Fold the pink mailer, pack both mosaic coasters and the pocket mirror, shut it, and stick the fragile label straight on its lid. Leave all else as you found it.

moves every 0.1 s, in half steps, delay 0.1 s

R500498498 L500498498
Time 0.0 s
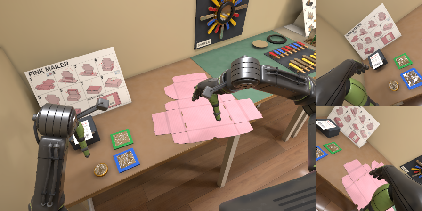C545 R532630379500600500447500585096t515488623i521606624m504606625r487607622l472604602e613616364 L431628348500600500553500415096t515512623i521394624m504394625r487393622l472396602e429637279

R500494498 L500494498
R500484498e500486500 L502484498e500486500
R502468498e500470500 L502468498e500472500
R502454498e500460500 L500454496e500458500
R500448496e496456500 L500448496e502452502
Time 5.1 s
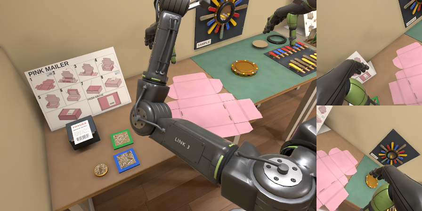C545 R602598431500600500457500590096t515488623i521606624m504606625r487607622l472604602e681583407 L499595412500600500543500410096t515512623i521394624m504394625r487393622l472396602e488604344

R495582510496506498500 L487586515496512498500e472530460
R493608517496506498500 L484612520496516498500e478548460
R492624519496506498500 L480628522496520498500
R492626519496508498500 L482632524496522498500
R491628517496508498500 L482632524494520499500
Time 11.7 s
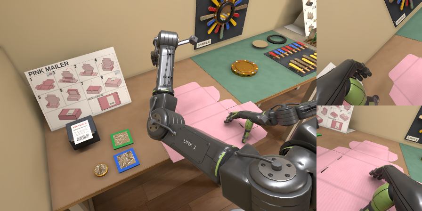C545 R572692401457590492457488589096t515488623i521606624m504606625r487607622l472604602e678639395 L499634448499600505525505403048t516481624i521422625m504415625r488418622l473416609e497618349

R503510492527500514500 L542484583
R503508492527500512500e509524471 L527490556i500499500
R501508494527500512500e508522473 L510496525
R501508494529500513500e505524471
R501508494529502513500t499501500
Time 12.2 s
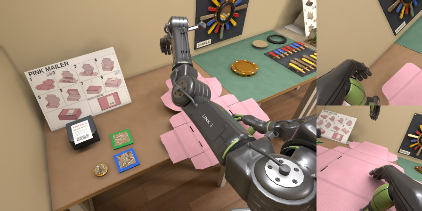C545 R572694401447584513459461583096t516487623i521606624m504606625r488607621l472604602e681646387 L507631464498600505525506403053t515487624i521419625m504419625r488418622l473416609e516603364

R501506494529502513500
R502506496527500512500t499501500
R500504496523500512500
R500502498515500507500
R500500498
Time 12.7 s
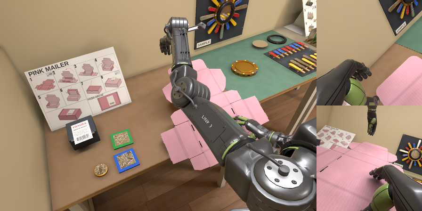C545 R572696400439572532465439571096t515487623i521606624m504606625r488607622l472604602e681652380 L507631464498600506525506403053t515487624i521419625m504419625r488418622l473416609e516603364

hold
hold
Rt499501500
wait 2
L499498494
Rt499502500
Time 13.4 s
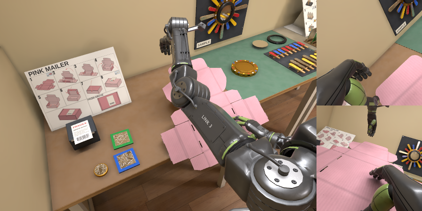C545 R572696400439572532465438571096t515488623i521606624m504606625r488607622l472604602e681653379 L507631464498600506525506403053t515487624i521419625m504419625r488418622l473416609e516603364

Rt500502500
Rt500503500
hold
Rt500503501
Rt500503501
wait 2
Rt500501500
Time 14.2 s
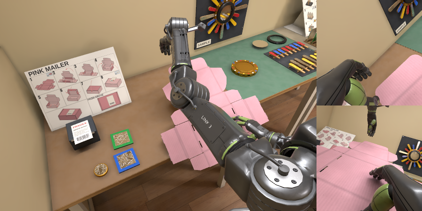C545 R572696400439572532465438571096t515492623i521606624m504606625r488607622l472604602e681653379 L507631464498600506525506403053t515487624i521419625m504419625r488418622l473416609e515604363

L500504498
L500522498
L500544498498500500500
L500564498
L500572498498500498500
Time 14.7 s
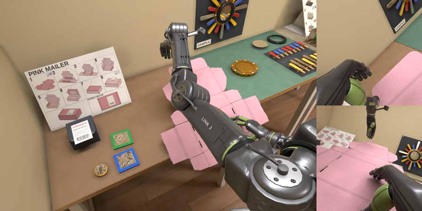C545 R572696400439572532465438571096t516492623i521606624m504606625r488607622l472604602e681653379 L507638464498600505525505403053t515487624i521419625m504419625r488418622l473416609e516606363

L501568494498500498500
L503552490
L506532479
R498498498496500498500 L508514473
R498496498488500495500 L508502477e481518486
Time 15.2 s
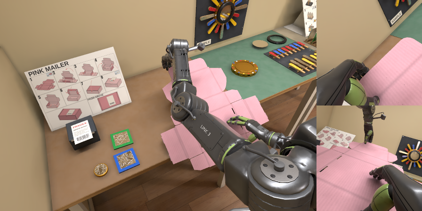C545 R572696400439572532465439571096t516492623i521606624m504606625r488607622l472604602e681653379 L508653462499600504525504403053t515487624i521419625m504419625r488418622l473416609e515615361

R498492500481500492500 L507498483498500500500e490504495
R498492500475498488500t499500500 L507496485e492502499
R498492502471498487500t499497500 L509496485498500498500
R498492504469500485500t499496500 L509494483498500498500
R496492504469500485500 L507496483
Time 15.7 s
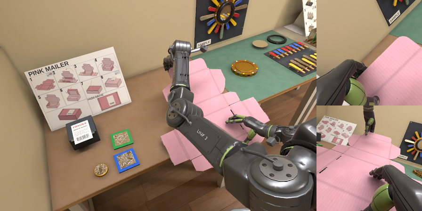C545 R572694400446582516460458582096t515490623i521606624m504606625r488608621l472604602e682649384 L510652458499600503526503403054t515487624i521417625m504419625r488418622l473416609e511619358

R497492506467500485500r499498501e486466543 L507496483498500500500i500502500
R497494506469498485500r498498501 L507496483i500503500
R497500506469498485500 L507496483498502500500
R496504504471498487500r498498501 L507496483
R496508504477498488500r497498501 L505494486498500498500i501503500
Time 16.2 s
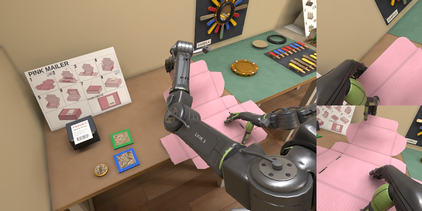C545 R572692401456590492457487589096t515488623i521606624m504606625r489608621l472604602e679641393 L512652454499600501525501403053t515487624i521418625m504419625r488418622l473416609e509621356

R498512502483500491500 L503494490
R498514498488500495500r497497501 L501496494
Rr496496502
Rr496495502 Li500502501
Rr496494502
Rr495494502 L501494492t500510500i500492501m500491500r500491500l500495500
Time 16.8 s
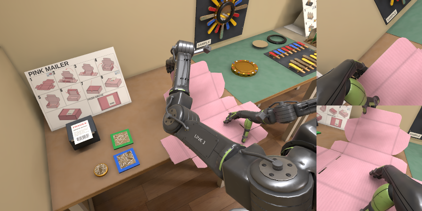C545 R572691402459590486457494590096t515488623i521606624m504606625r489609621l472604602e677639396 L513651453500600500526500403054t515487624i521418626m504419625r488418622l473416609e508622355

L508484475t500521500i500479499m500479500r500481500l500485496
Rr495494503 L518472452498500500500t500524499i500473496m500476500r500477500l500484494
Rr495494503 L526458429498498500500i500478494
Rr495493503 L533450415l499492496
L538454408498498498500i500499499
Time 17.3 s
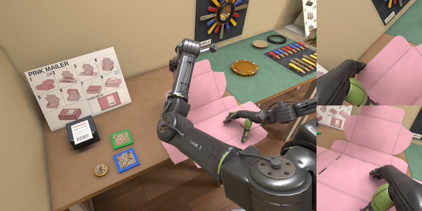C545 R571691402459590486456494590096t515488623i521606624m504606625r488609621l472604602e677639396 L517644441499600500527500404096t515511623i521388621m504394626r487394622l473402605e504625351

L540460406496500498500i499504502
Rr495492502 L544470404i499509504
L545480402494500499500i499513505e482514476
Rr495491503 L545488402494500499500i500513505e480506478
Rr495491503 L545492400494500499500i500511503e470490477
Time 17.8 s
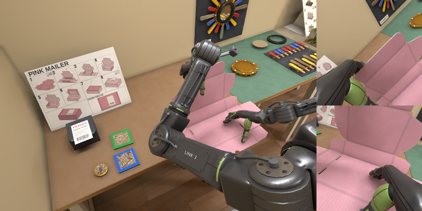C545 R571691402459590486456494590096t515488623i521606624m504606625r488608621l472604602e676639396 L529636416500600499528499404096t515513623i520394623m504393626r487394622l472395602e497630343

L545500402492502499500i500509502e460474476
Rr495490503 L542506404490504497500i500507502e458464476
L532514413483508493500i500506502e462466475
L519522424479518490500i500504501e459468466
Rr496489503 L502532438472534484500e449466448
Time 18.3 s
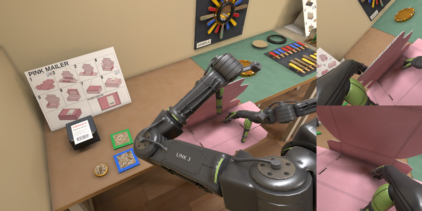C545 R571691402459590486456494590096t515488623i521606624m504606625r487608621l472604602e676638396 L539637391503599490523489403096t515512623i521404627m504393626r487394622l472395602e488624336

L487542447472546482500e452482434
L471550462478556484500i501500500
L460560479489564485500i501500500
Rr496489503 L453570496495564486500i500499500e488536439
L453578512501560488500e500538458
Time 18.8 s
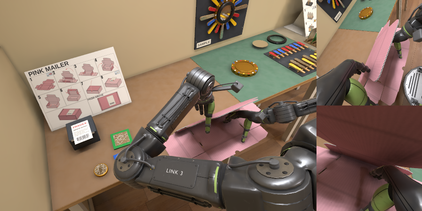C545 R571691402459590487456494590096t515488623i521606624m504606625r487608621l472604602e676638396 L533651380504595470473472408096t515512623i521404627m504393626r488393622l472395602e477623320

Rr496488503 L454582526503552490500
L459580534505540493500
L469572535508528497500
L478564528506518503500i500501500
Rr496487503 L487558517503510508500
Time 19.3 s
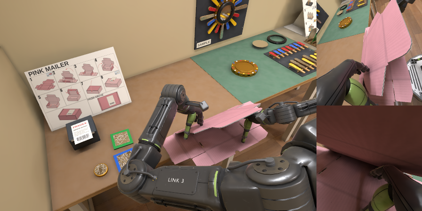C545 R571691402459590487456493590096t515488623i521606624m504606625r488609621l472604602e677639396 L522670388500597474440480423096t515512623i520400626m504393626r488393622l472395602e479631315

Rr496486503 L495550509501506510500
L498546502501504508500i503506502
Rr496485504 L500540498499504508500i503508502
Rm501502500r496484504 Li504510503
Li504512503
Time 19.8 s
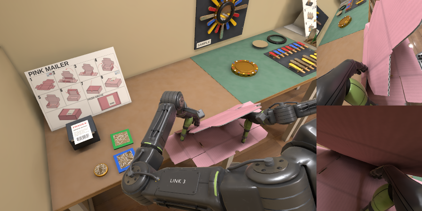C545 R571692401459590487456493590096t515488623i521606624m503605626r488609620l472604602e677639396 L520678392496598480439482423096t515512623i517395624m504393626r488393622l472395602e481634315

Rm501503499r496483504 Li505513504
Li505514504
Rr496482504
Rm502504499r496482505 Li506513503
Rr496481505
Rm502505498 Li507513503
Rr495481504 L499512492490502503500i506510502
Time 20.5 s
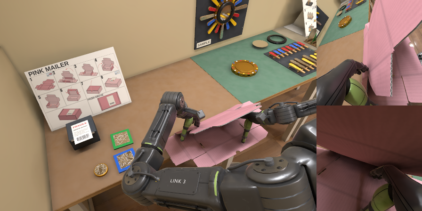C545 R571691401459590487456493590096t515488623i521606624m504604626r488608621l472604602e677639396 L520679392496598480439482423096t515513623i520399625m504393626r488393622l472395602e481634315

R504520500 L490504505488496495500
R504524498m501507498 L480494518483490485500
Rm500506498r495481504 L463496533480486474500
L452502544479486464500i501508502
Rm499498501 L450516543482486461500i498502501
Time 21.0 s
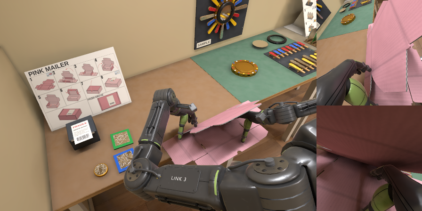C545 R571691402459590488456492589096t515488623i521606624m505610624r488606622l472604602e677639396 L516678396510595471442482421096t515513623i526406627m504393626r488393622l472395602e482634319

Rm499496501 L451528535487484467500
Rr494484503 L453532518494476482500i497499500
R505526491r494485503 L458524506502470500500i498497499
L465516489506466518500i498489497
Rr494486503 L476506476508464527500i498488497
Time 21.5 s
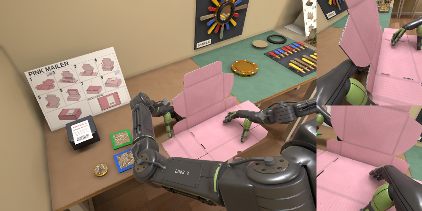C545 R571691402459590488456492589096t515488623i521606624m504607625r488604622l472604602e676639396 L505684403537587468454488412096t515513623i523407628m504393626r488393622l472395602e486636325

Rr494487503 L489496463509468533500i499490498
L502486456509476533500
Rr494487503 L516484454506486522500
Rr494488503 L528484455503494510500
L543484464500498504500i500498499e489490469
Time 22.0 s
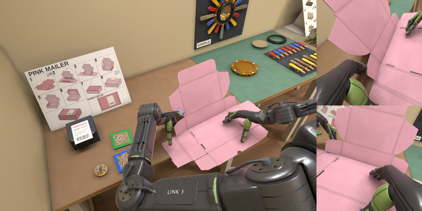C545 R571691402459590488456492589096t515488623i521606624m504607625r488605622l472604602e676639396 L502683394520597483481487403096t515513623i521395625m504393626r488393622l472395602e478634304

Rr494488502 L556482477e495494488
L562482498e503504512
Rr494488502 L564484518500500502500i501496499e511512533
Rr494488503 L560490537501494506500i501494498
L556498545501486510500i502494498
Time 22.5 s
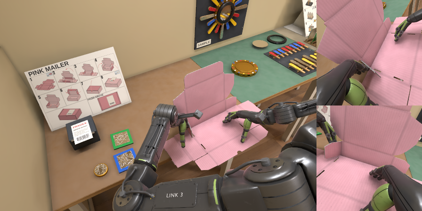C545 R571691402459590488456492589096t515488623i521606624m504607625r487606621l472604602e676639396 L515679390517597484483487402096t515513623i520398625m504393626r488393622l472395602e478634303

L544504544501482512500i502495498
Rr495489503 L531508537501484512500
L516506523501490508500
L507502509
Li501499500
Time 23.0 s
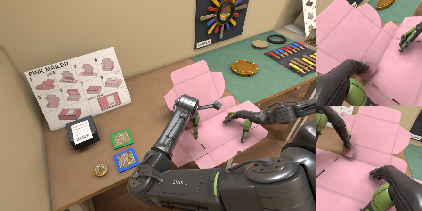C545 R571691402459590488456492589096t515488623i521606624m504607625r488606621l472604602e676639396 L526680400510599487497487401096t515513623i521392623m504393626r488393622l472395602e484639315

Li501500500
hold
Rr494489504 Li500501500
L500500502
L500502504i499501500
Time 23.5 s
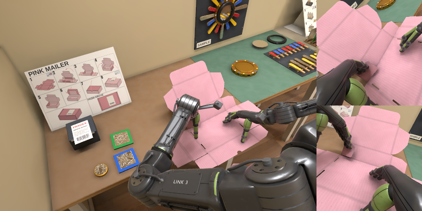C545 R571691402459590488456492589096t515488623i521606624m504607625r487606621l472604602e676639396 L526680400510599487497487401096t515513623i522393623m504393626r488393622l472395602e484639316

hold
hold
Li500500501
Rr494489502
hold
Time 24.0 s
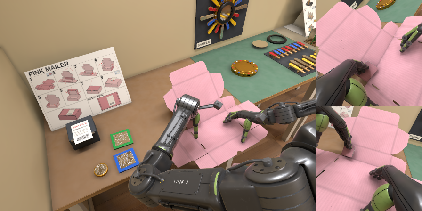C545 R571691402459590488456492589096t515488623i521606624m504607625r487607622l472604602e676639396 L526680401510599487497487401096t515513623i521394624m504394626r488393622l472395602e484639316

Lm500500499
hold
Rr494490503
L498498498
L487492485497504494500
L471484470497508490500
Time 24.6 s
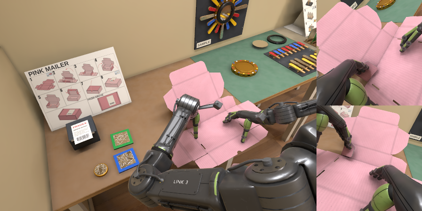C545 R571691402459590488456492589096t515488623i521606624m504607625r488607622l472604602e676639396 L525680400510599487497487401096t515513623i521394624m504394625r488393622l472395602e484639316

L452484462499510488500i499500500m500500501
L446486457501510488500
L458492456507504493500
R506522495 L480494458516498501500
R506508495488500495500 L511494449531488507500
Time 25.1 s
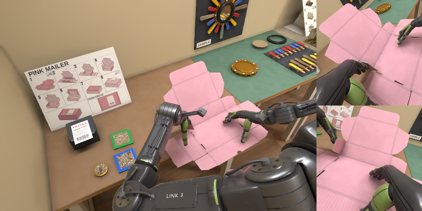C545 R571691402459590488456492589096t515488623i521606624m504607625r487607622l472604602e676639396 L515677389517598489489491401096t515513623i521394624m504394626r488393622l472395602e477634302

R506490497 L537492438543482510500
R506482499491496495500 L548490435547482512500
R502482500496490496500 L551488441545484512500
R498482502500486498500r499501499 L549490447543486510500
R498484504504484498500r502507498e497474516 L546494452541486510500
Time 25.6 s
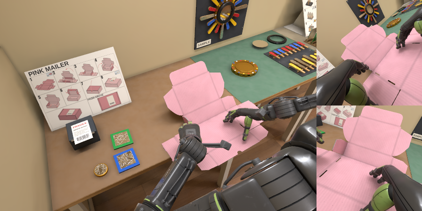C545 R571688401463591482451497587096t515488623i521606624m504607625r483597624l470604602e677636398 L524674375506595529502529404096t515513623i521394624m504394626r488393622l472395602e478634276

R495486507508476497500r503509498 L550502457539486509500
R491490509510464495500r502507498 L557508465539486509500
R489494511511458493500r502503499 L562512470539486509500e631574414
R489492511513452493500r502501499 L565520482535488509500e646566425
R487492511515446491500 L570530494531492507500e646556447
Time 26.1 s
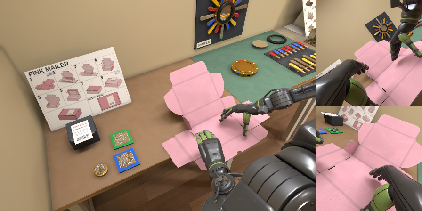C545 R569686404473594480428493569096t515488623i521606624m504607625r486606622l472605602e675628404 L538675367494579561510561422096t515513623i521394624m504394626r488393622l472395602e500649254

R485492513517442490500 L570534502527496506500e628542468
R483492514517438490500 L559530505518498504500
R483490514519436490500 L543522508512500503500
R485492515519438490500 L525514508
R485492515517444490500e441444517 L510506503
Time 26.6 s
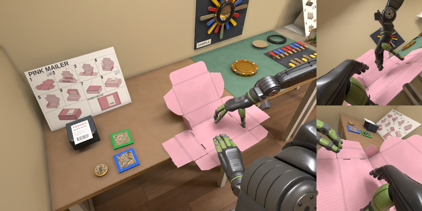C545 R566684407491599486402494519096t515488623i521606624m504607625r487607621l472605602e664609413 L553683368490566574509575434096t515513623i521394624m504394626r488393622l472395602e529659246

R485490513515448491500e463490507 L502500500502500500500e502500502
R487494507513446493500e474522502
R488502505515444493500e470530501
R490512505513452493500 L500496498
R492530503510468495500
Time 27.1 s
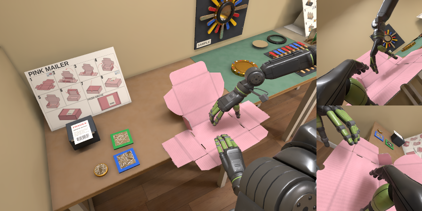C545 R562683411503600499405502469096t515488623i521606624m504607625r487607621l472605602e653606416 L554683368490566575509575435096t515513623i521394624m504394626r488393622l472395602e530661247

R496542500504484498500
R500538500502494500500
R502532500
R502528498
R504528498
